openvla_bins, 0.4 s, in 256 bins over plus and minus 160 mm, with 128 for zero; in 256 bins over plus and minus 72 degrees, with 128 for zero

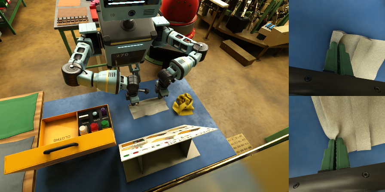R -77 52 949, -6 58 81, 32 78 -54, 2. L 108 8 996, -6 58 81, 32 78 -54, 2. Base. Camera 812, 6 -60 -80

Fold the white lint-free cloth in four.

135 122 93 138 126 131 3 135 121 93 139 126 131 0 128 128 128
